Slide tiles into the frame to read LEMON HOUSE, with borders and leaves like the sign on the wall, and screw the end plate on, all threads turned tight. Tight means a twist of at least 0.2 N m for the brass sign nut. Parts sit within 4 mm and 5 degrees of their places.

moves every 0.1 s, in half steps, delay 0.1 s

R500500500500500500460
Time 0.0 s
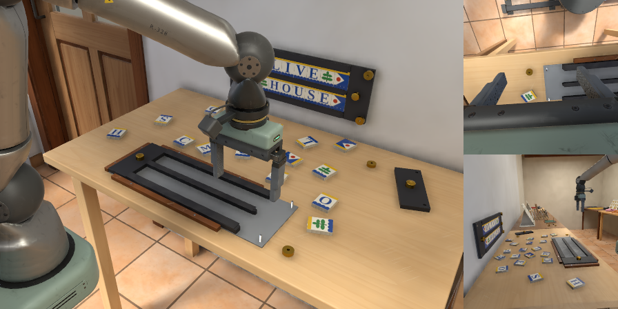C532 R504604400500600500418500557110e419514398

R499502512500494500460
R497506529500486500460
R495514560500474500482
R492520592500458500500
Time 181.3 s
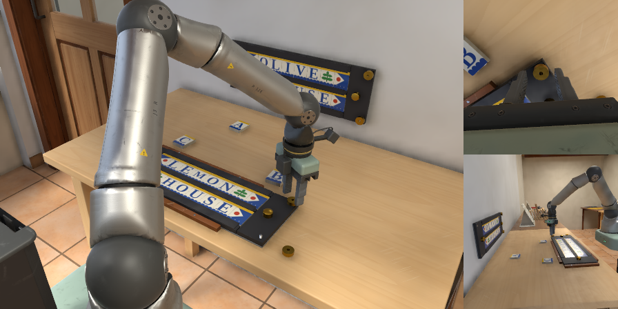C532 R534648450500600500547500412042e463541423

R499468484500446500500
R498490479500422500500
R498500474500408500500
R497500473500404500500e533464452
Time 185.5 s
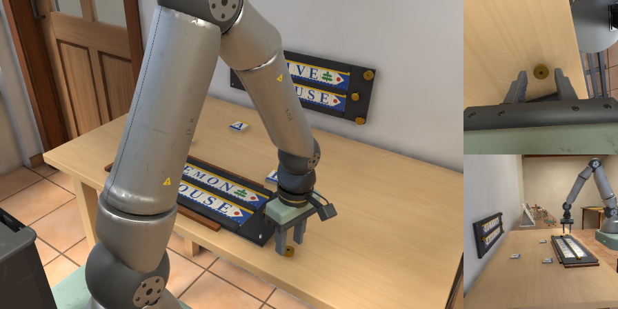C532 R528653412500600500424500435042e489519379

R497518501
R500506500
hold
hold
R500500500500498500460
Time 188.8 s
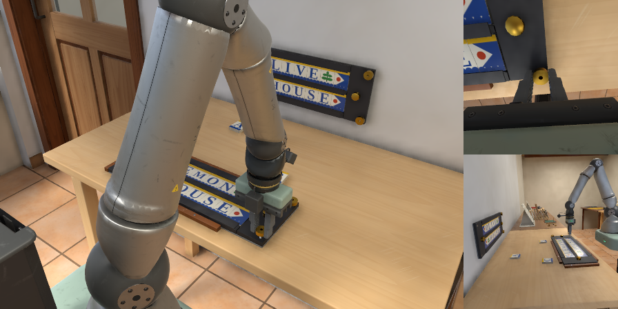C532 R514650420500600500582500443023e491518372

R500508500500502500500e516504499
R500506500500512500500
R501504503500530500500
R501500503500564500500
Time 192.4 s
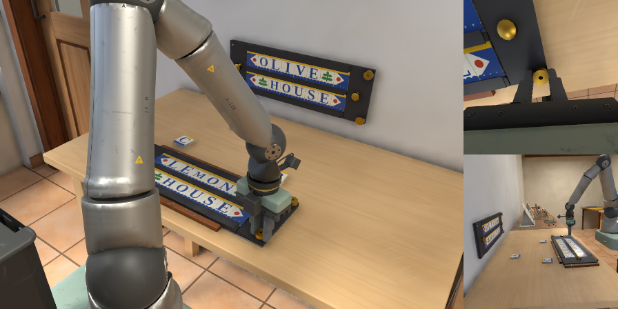C532 R514652420500600500575500434023e463522397

R501500503500488500513
R502500501500468500500
R500500500500436500500
R498500499500406500500
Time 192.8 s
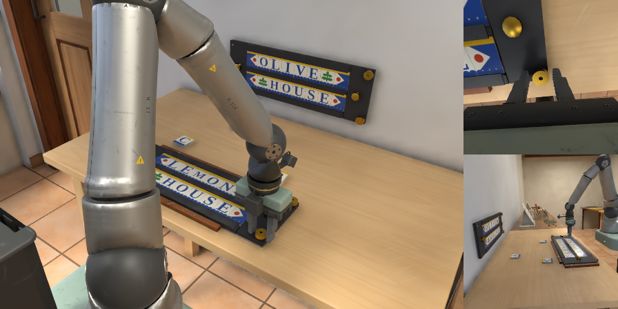C532 R514652420500600500585500447036e464522396

R500500500500394500500
R500500500500392500500
R500500500502394501500
R500500500502394501500
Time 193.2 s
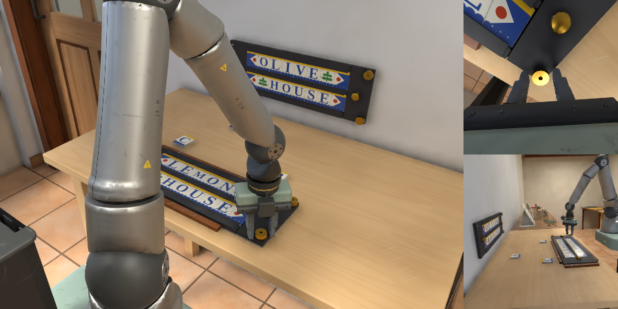C532 R514652420500600500597500526036e469520392

R500500500500392500500
R500498500500392500500
R500500500500392500500
R500500500500392500500
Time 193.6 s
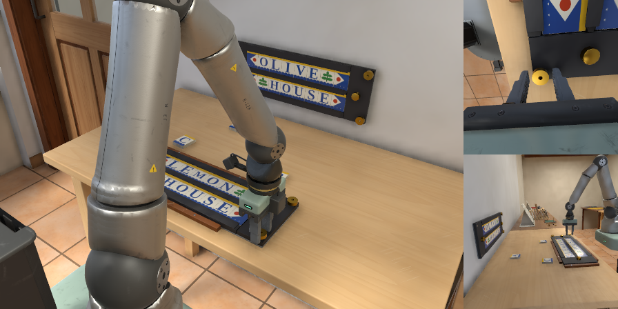C532 R514652420500600500546500589036e474518387

R500500500500392500500
R500500500500394500500
R500500500500394500500
R500500500500392500500
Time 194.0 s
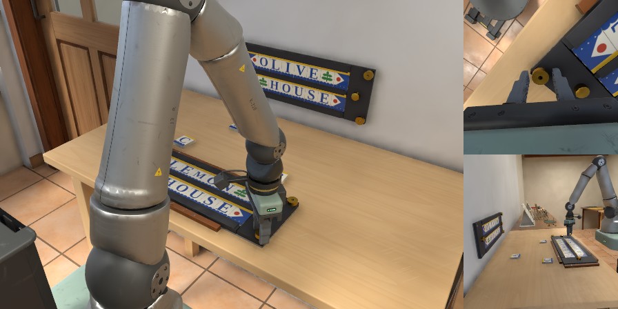C532 R514652420500600500465500594036e478518384

R500500500500392500500
R500500500500392500500
R500500500500394500500
R500500500500392500500
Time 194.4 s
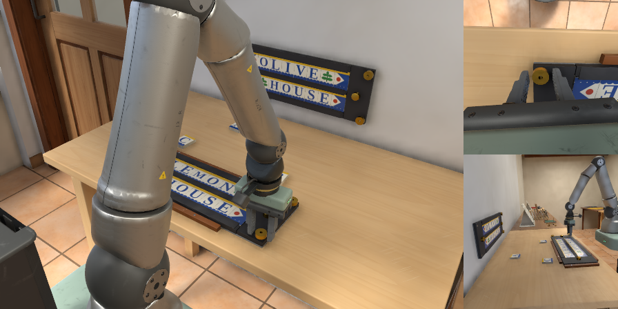C532 R514652420500600500407500537036e481518382

R500500500500392500500
R500500500500392500500
R500500500500392500500
R500500500500394500500
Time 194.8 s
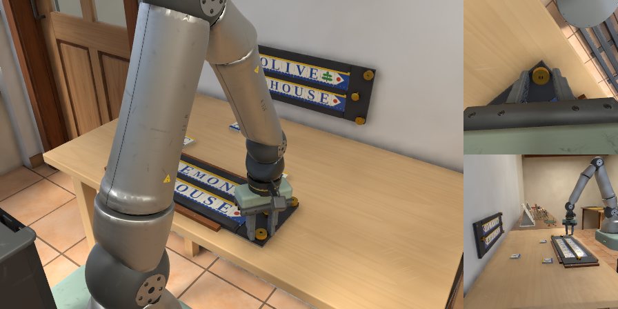C532 R514652420500600500411500455036e484518379

R500500500500394500500
R500500500500392500500
R500500500500392500500
R500500500500392500500
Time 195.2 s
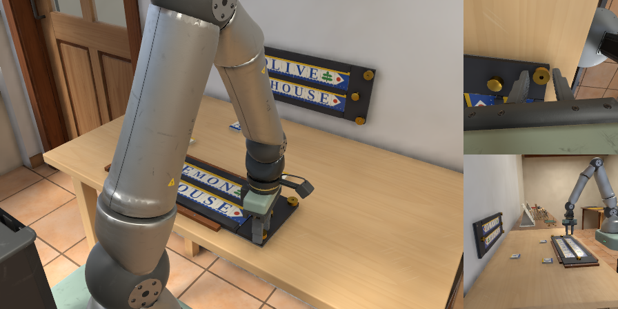C532 R514652420500600500473500404036e488518377

R500500500500392500500
R500500500500394500500
R500500500502406501500e508500491
R500500500502424501500
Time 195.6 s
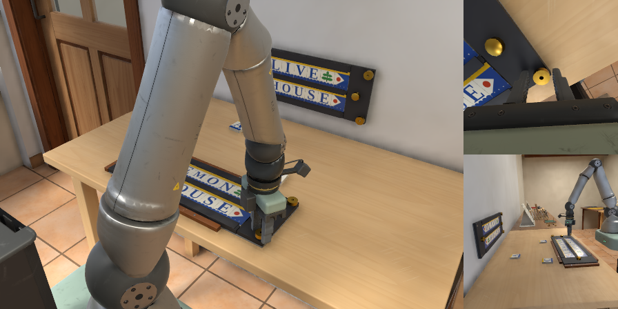C532 R514652420500600500552500414036e491518374

R500500500500456500500
R501500498500486500500
R500500500
hold
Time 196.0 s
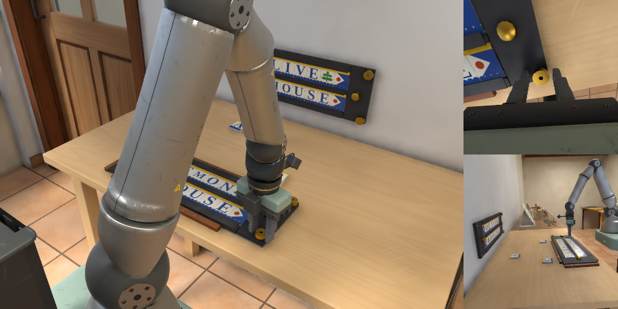C532 R514652420500600500573500432036e492519373

R500500500500502500464
R500500500500514500500
R500500500500532500500
R500500500500564500500
